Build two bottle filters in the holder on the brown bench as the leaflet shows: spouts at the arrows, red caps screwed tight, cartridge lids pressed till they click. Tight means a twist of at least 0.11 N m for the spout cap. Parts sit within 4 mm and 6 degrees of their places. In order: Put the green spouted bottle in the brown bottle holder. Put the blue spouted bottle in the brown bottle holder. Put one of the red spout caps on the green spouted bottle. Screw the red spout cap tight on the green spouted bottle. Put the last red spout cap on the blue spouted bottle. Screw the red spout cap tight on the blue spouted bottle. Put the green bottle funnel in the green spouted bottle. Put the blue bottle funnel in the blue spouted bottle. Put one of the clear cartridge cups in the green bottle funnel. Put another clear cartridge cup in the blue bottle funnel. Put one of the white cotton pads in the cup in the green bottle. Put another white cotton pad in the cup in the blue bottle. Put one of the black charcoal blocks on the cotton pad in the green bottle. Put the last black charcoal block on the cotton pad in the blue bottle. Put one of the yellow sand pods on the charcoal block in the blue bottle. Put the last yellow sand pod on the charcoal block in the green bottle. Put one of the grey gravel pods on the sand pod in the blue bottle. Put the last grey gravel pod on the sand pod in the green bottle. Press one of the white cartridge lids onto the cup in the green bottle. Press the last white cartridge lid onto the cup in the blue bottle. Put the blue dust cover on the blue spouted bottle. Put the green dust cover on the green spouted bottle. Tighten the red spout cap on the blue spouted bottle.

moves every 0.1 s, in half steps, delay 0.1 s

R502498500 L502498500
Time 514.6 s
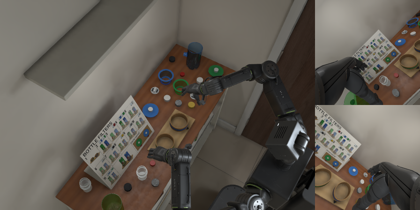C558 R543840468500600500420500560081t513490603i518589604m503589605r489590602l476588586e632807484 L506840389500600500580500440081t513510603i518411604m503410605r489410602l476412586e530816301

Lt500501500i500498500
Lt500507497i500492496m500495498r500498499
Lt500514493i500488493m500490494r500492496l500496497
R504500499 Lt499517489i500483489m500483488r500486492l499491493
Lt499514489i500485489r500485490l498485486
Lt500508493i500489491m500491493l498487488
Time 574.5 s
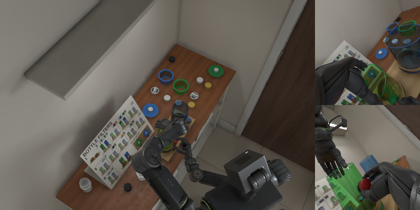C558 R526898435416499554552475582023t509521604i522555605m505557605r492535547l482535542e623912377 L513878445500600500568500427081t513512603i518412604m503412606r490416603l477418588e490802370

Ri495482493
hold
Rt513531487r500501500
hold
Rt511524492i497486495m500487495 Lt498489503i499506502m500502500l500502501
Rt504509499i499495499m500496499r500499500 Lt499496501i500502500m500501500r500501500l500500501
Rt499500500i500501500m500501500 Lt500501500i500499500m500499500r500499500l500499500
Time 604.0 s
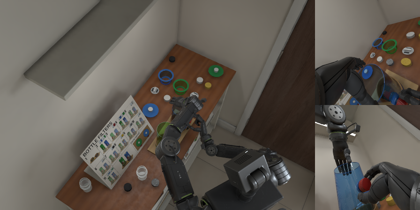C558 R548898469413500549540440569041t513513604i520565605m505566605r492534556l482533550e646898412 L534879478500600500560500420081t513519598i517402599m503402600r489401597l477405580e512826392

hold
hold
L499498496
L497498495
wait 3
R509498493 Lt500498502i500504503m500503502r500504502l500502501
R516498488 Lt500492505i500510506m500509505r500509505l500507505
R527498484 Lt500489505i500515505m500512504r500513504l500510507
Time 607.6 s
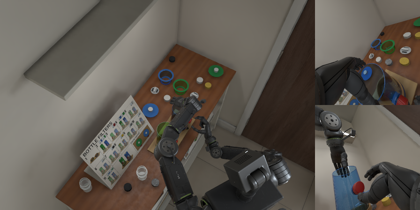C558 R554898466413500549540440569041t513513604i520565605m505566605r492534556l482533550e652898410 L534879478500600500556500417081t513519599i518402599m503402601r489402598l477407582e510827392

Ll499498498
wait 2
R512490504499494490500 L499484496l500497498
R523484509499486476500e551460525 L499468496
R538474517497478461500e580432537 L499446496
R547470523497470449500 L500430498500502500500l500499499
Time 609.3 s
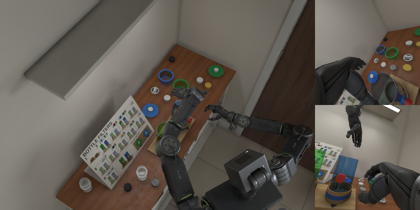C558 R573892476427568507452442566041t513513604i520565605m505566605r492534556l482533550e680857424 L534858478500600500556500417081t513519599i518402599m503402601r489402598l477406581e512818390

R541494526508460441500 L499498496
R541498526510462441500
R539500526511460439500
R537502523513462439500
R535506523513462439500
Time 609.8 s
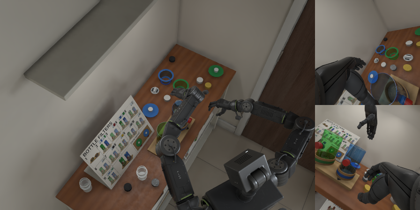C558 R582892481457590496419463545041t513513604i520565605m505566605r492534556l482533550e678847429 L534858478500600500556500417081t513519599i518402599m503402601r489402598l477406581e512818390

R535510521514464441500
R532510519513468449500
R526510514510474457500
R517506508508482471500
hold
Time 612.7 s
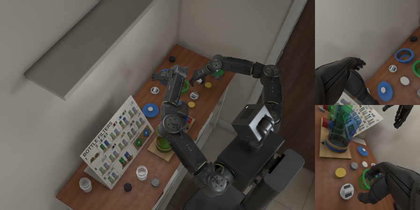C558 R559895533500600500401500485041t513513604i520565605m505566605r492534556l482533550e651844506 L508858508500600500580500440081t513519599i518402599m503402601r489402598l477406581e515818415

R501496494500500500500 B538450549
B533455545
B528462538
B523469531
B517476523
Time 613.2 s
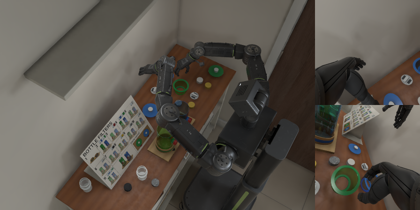C558 R538895552500600500405500470041t513513604i520565605m505566605r492534556l482533550e633843542 L491858519500600500588500453081t513519599i518402599m503402601r489402598l477406581e513818429

B510485515
hold
R503496494
hold
hold
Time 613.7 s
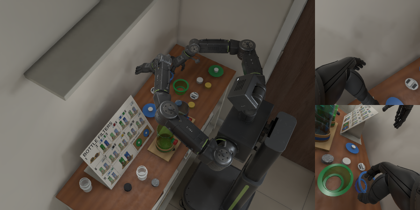C558 R533895555500600500406500466041t513513604i520565605m505566605r492534556l482533550e627843551 L488858520500600500590500456081t513519599i518402599m503402601r489402598l477406581e512818432

hold
hold
hold
hold
hold
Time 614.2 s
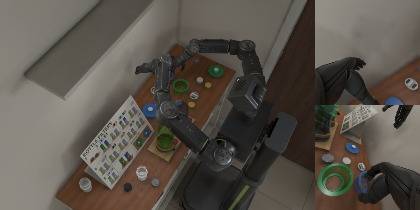C558 R533895555500600500406500466041t513513604i520565605m505566605r492534556l482533550e627844551 L488858520500600500590500456081t513519599i518402599m503402601r489402598l477406581e512818433

hold
hold
R495502477
R489504452t500505500i500498500m500497500r500500499
R481510423500498500500t500502500m500498500r499500500
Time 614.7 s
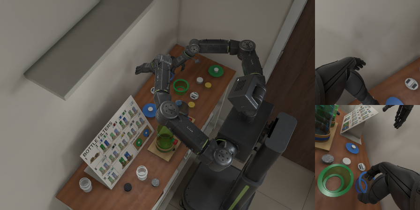C558 R533895554500600500406500467041t513513604i520565605m505566605r492534556l482533550e627844551 L488858520500600500590500456081t513519599i518402599m503402601r489402598l477406581e512818433

R477512404t500504500m500498500
R477514404t500499500i500501500
R479512416500498500500i500500501
R486506443t500499500i500499500r501500500
Ri500499500
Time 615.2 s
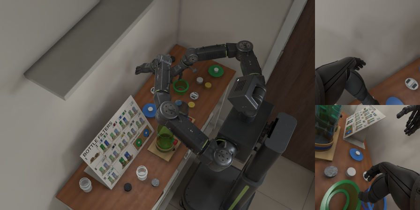C558 R529898538500600500406500466037t513515604i520564606m505564605r491533556l482533550e624845551 L488858520500600500590500456081t513519599i518402599m503402601r489402598l477406581e512818433

hold
hold
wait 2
R501510496
R503524496t500502500i500497500m500497500
R503542496t500505500i500495500m500495500
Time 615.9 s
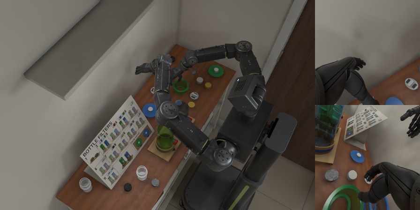C558 R528898536500600500406500465036t513515604i520563605m505564605r492534556l482533550e623845550 L488858520500600500590500456081t513519599i518402599m503402601r489402598l477406581e512818433

R503554496e492518497
R503560496t500502500i500499500m500499500e488520496
R501558496500500500500t500507499i500496499m500496499r500500499l500500499e488518496
R501548496t500499500i500499500m500499500r499500500l500500501
R501536496t500506499i500496499m500496499r500500499l500500499
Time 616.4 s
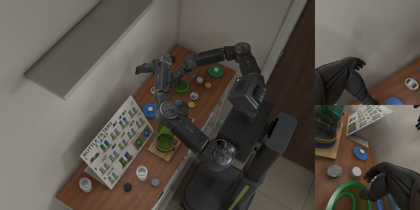C558 R528908536500600500406500465026t513520604i520559605m505559605r492534555l482533550e622848550 L488858520500600500590500456081t513519599i518402599m503402601r489402598l477406581e512818433

Rt500498501i500502501m500501501r500500501l500500501
hold
hold
Rt500503500i500497500m500497500
Rt500506500i500493500m500494500r500500499
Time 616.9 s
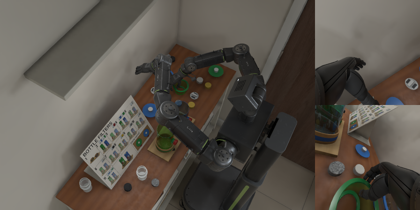C558 R528913536500600500406500465026t513520605i520559606m505558606r492533556l482533551e621850550 L488858520500600500590500456081t513519599i518402599m503402601r489402598l477406581e512818433

Rt500506500l500500499
Rt500505500i500493500m500494500
Rt500505500i500493500m500494500
Rt500505500i500493500m500494500
Rt500505500i500493500m500494500
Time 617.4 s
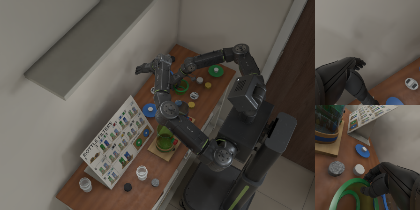C558 R528913536500600500406500465008t513528605i520548606m505549606r492533555l482533550e621850550 L488858520500600500590500456081t513519599i518402599m503402601r489402598l477406581e512818433

Rt500505500i500494499m500494499
R500496498t500504499i499496499m500498499
R500480498t501511496i498494497m499497497r500501499l500500499
R500462498t502517492i497491496m499495496r500500497l501500498
R500442498t503518492m499493496
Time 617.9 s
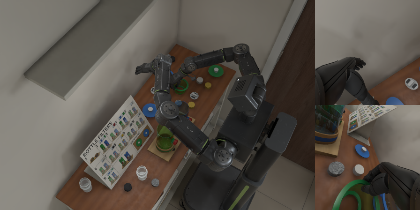C558 R528912536500600500406500465000t512532605i520543605m505544605r492534555l482533549e621850550 L488858520500600500590500456081t513519599i518402599m503402601r489402598l477406581e512818433

R501432496i498492497m500492496r500500498l501501498
R501434496r500500498l501500498
R501446496m500493497r500500498l500500498
R502464498t502517493r500500498l500500498
hold
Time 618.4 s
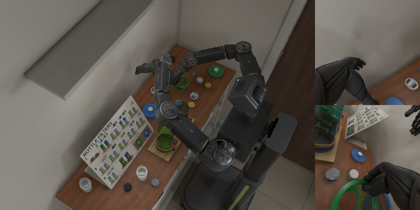C558 R528901536500600500406500465000t513532604i520542605m506543604r492534551l483533546e622846550 L488858520500600500590500456081t513519599i518402599m503402601r489402598l477406581e512818433

Rr500500498l500500498
hold
hold
R494478487r499501499l500501499 L487490466500504500500e482482469
R487454474500498500500 L471480433500510500500e463462430
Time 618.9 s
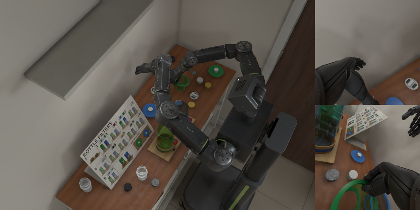C558 R528899536500600500406500465000t513532604i520542605m506543604r492534549l482533544e623845550 L488858520500600500590500456081t513519599i518402599m503402601r489402598l477406581e512818433

R478426458 L451470390500516500500e445444389
R473408446 L437466360500520500500e443438357
R468400437500498500500r500501499l500501499e460462500 L431466341500522498500e446448339
R467398431 L430466333500522498500e453466330
R466400427500496500500 L435468329498522498500e462488327
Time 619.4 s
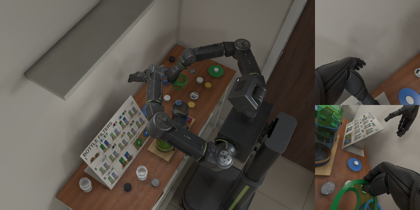C558 R524887529500600500407500464000t513532604i520542605m506543604r491535548l482534543e619841551 L479853502499600500585501448081t513519599i518402599m503402601r489402598l477406581e503808412

R466402423 L435472327498522498500e471504328
R465406416 L438474326498522498500e483516332
R468410411500500500500 L438476324498520498500e497522336
R469414407 L440476324500520500500
R471420403500502500500 L442478324500518500500
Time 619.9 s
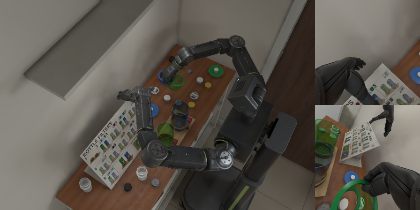C558 R517867513500600500407500463000t513532604i520542605m506543604r491535547l482535542e608833549 L465848466500600500576500435081t513519599i518402599m503402601r489402598l477406581e498808379

R474424399500504500500 L441480326500518500500
R476430394 L441482330498518500500
R481436388500506500500 L444486349498516500500
R484444385500506502500 L453488374498514500500e526524431
R486456381500508502500e428454454 L467492417
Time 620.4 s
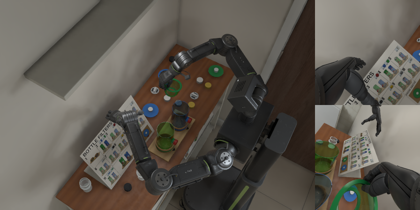C558 R512853493500600500406501465000t513532604i520542605m506543604r491535547l482535542e595825544 L454844435500600501568501427081t513519599i518402599m503402601r489402598l477406581e503816353

R489468379498508502500e427456447
R489482377498508500500e427460443
R487496377498510500500
R485508377500510500500
R483520376500510502500
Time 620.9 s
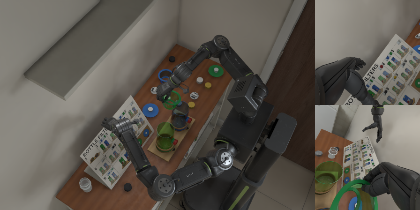C558 R509848469501600500404501471000t513532604i520542605m506543604r491535547l482535542e581817534 L451844427500600500566500425081t513519599i518402599m503402601r489402598l477406581e505817347

R481528378500508502500e424486421
R480534384498508502500e433476416 L504498501
R482536399e444474422
R485534417498506502500
R491522446500504502500
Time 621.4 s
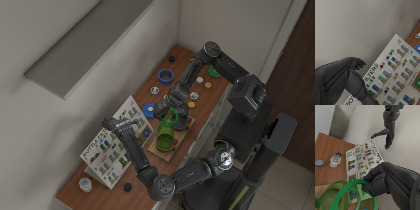C558 R505854448501600500403501476000t513532604i520542605m506543604r491535547l482535542e567812519 L450844426500600500566500425081t513519599i518402599m503402601r489402598l477406581e505817347

hold
R501504490t503518493i498493497r500501500
hold
hold
hold
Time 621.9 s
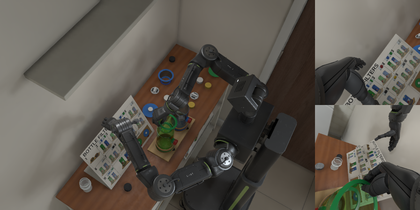C558 R503857442500600500403500478000t513532604i520542605m506543604r492536547l482535542e564811514 L451844427500600500566500425081t513519599i518402599m503402601r489402598l477406581e505817347

hold
hold
R504498503 L504498503
R505498505 L505498505
hold
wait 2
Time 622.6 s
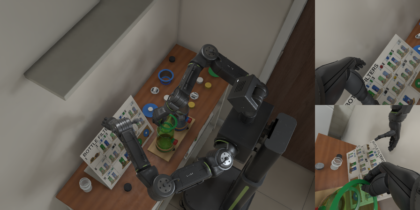C558 R504857442500600500403500478000t513533604i520543605m506543604r492536547l482535542e564811514 L451844427500600500566500425081t513519599i518402599m503402601r489402598l477406581e505817348

hold
R498500498505500495500
R493502493507500491500
R489512488512500488500e481490461
R492522487512500486500e480490457
R495538491e484500470
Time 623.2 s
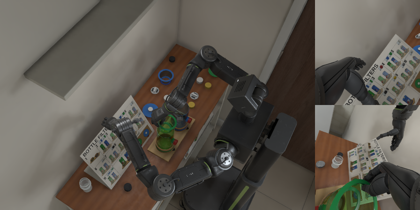C558 R502858441505600504403505478000t513533604i520543605m506543604r492536547l482535542e563811511 L451844427500600500566500425081t513519599i518402599m503402601r489402598l477406581e505817348

R500548498
R504558503
R505560505
R504558503
R504552503
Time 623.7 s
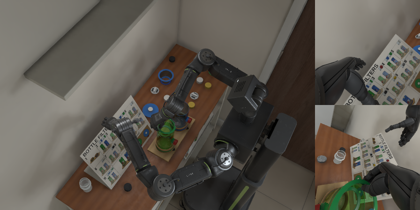C558 R502867441508599507403510478000t513533604i520543605m506543604r492536547l482535542e560813508 L451844427500600500566500425081t513519599i518402599m503402601r489402598l477406581e505817348

R504542501
R504530501t503514495i498495498m499495498
Rt501505498i499498499m500498499
Rt500499500i500501500m500501500
Rt500499500i500501500
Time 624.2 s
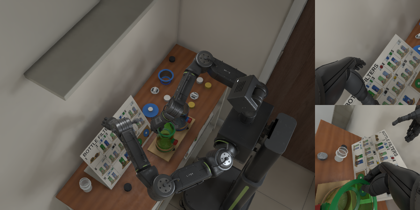C558 R502875441508599507403509478000t513532604i520543605m506544605r492536547l482535542e559817508 L451844427500600500566500425081t513519599i518402599m503402601r489402598l477406581e505817348

Rt500499500i500502500m500502500
Rt500498500i500503500m500503500
Rt500494500i500507500m500507500r500499501l500500501
Rt500489500i500513500m500512500r500499504l501498502
Rt500489500i500513500m500513500r500499503l500499503
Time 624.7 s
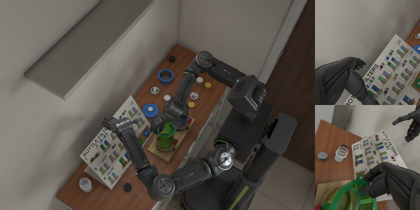C558 R502875441508599507403509478010t513527605i520549605m506550605r492535548l482535543e559817508 L451844427500600500566500425081t513519599i518402599m503402601r489402598l477406581e505817348

Rt500493500r500499505l501498503
Ri500505500m499504501r500499504l500499504
Rr500499504
Rr500500502l500500503
Rr500500502
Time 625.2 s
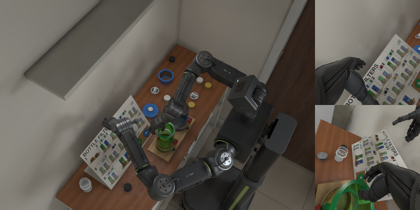C558 R502875441508599507403509478030t513518605i520561605m505560606r492534555l482533548e559817508 L451844427500600500566500425081t513519599i518402599m503402601r489402598l477406581e505817348

Rr500500501
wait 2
R504484501
R504466503t500498500i500502500m500503500
R502450512500498500500t500497500i500503500e511474508
R502444529500494502500
R503456565498490502500
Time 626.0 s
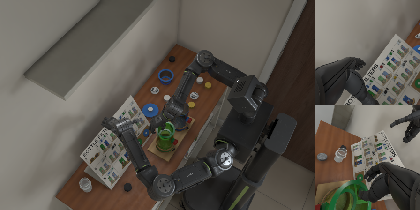C558 R502871441508599507403509478033t513517605i520562605m505563606r492534556l482533550e560815509 L451844427500600500566500425081t513519599i518402599m503402601r489402598l477406581e505817348

R504476602497488504500 L504498501
R503504638497488504500
R502526658497488504500e574538603
R503544668498490502500e581548600
R504552670498490502500e582552590
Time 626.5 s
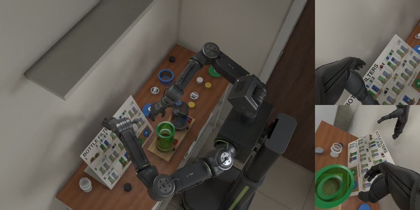C558 R502867457506600506404507472036t513515605i520564605m505563606r492534556l482533550e569817523 L451844427500600500566500425081t513519599i518402599m503402601r489402598l477406581e505817348

R506558671498490502500e584554580
R508558671498490502500
R510558671498492502500
R510556671497492504500
R512556671497492504500
